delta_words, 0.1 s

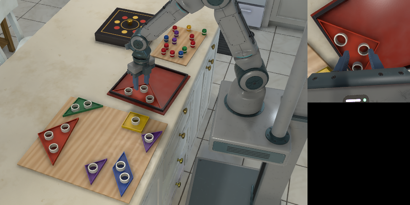R -52 1041 1191, -2 100 -1, 73 2 68, 47. Base. Camera 1096, 0 69 72, 100 0 0

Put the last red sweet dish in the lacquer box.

R left 38 up 15 near 29 tipaway 1 ccw 6
